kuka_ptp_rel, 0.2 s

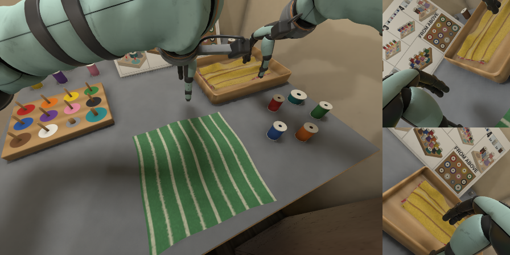R joints 117 71 -68 97 106 -85 63, 666 -166 105, 1 -1 -100, 95 31 0, 59, tips 13 6 106, 18 75 106, 3 79 105. L joints 120 43 -62 102 112 -130 134, 591 11 100, 1 -1 -100, -99 -13 -1, 63, tips 13 -3 106, 17 -77 106, 4 -79 105. Torso joints 54. Base. Head 0 28. Camera 304 -1 316, 60 0 -80, 0 -100 0

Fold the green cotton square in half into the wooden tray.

R: PTP_REL {A1 1.37, A2 0.73, A3 -0.63, A4 8.40, A5 -0.62, A6 -1.02, A7 8.24}
R: GRIP(70.9)
L: PTP_REL {A1 0.89, A2 5.90, A3 -1.38, A4 10.38, A5 4.59, A6 -0.99, A7 7.67}
L: GRIP(70.8)
SET_torso({t1 -0.8})
